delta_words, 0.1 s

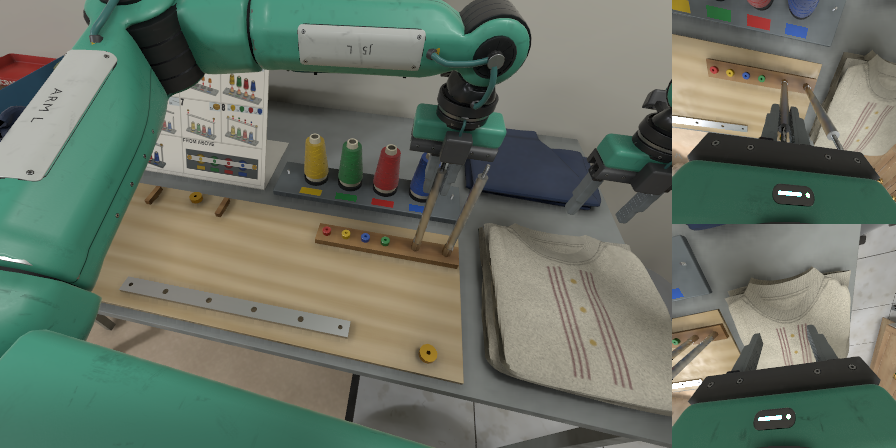R 426 371 343, -1 100 0, 97 0 -23, 66. L 162 343 368, 0 100 0, 98 0 -21, 14. Base. Head 15 50. Camera 536, 1 77 64, 100 -1 0

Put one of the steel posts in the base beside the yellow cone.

R right 0 L up 3 tipaway 0 close 14 B500500500 E499500
